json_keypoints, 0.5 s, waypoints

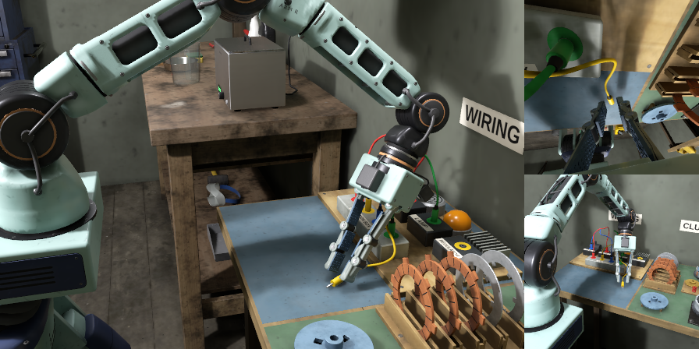R 488 -73 35, -51 -19 -84, 35 -94 0, 25. Base. Camera 190 -764 516, 21 90 -39, 97 -23 -1
{"arm": {"points": [549.5, -50.4, 135.7, 479.8, -52.1, 35.5, 495.7, -94.4, 35.3]}, "base": [0.0, 0.0, 0.000]}

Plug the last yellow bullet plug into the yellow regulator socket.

{"arm": {"points": [548.7, -51.1, 125.2, 483.7, -64.6, 24.8, 490.8, -83.3, 24.7]}}
